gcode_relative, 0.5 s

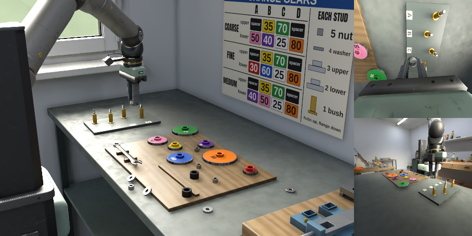R 453 -489 103, 4 0 -100, 99 11 4, 21. Base. Camera -875 54 506, 84 -45 -32, -48 -88 -1

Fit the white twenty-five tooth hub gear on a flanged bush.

G91 G1 X70.6 Y8.8 Z-8.7 A0.1 B2.3 C-0.7 S0.0
